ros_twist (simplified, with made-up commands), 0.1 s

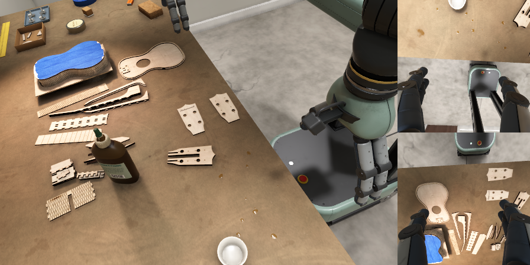R 633 -158 226, 0 0 -100, 0 100 0, 126, tips 0 -75 146, 12 74 147, -12 74 147. L 525 349 183, 0 0 -100, 0 -100 0, 126, tips 0 75 145, 12 -74 147, -12 -74 147. Camera 777 514 561, -15 -62 -77, -93 35 -11

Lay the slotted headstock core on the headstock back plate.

right_twist: {linear: {x: -0.002, y: -0.010, z: 0.001}, angular: {x: 0.00, y: 0.00, z: 0.00}}
right_gripper: {position: 0.126}
right_thumb: {thumb_x: 0.000, thumb_y: 0.000, thumb_z: 0.000}
right_index: {index_x: 0.000, index_y: 0.000, index_z: 0.000}
right_middle: {middle_x: 0.000, middle_y: 0.000, middle_z: 0.000}
left_twist: {linear: {x: 0.052, y: -0.055, z: -0.020}, angular: {x: 0.00, y: 0.00, z: -0.57}}
left_gripper: {position: 0.111}
left_thumb: {thumb_x: 0.000, thumb_y: -0.055, thumb_z: 0.000}
left_index: {index_x: 0.000, index_y: 0.055, index_z: 0.000}
left_middle: {middle_x: 0.000, middle_y: 0.055, middle_z: 0.000}
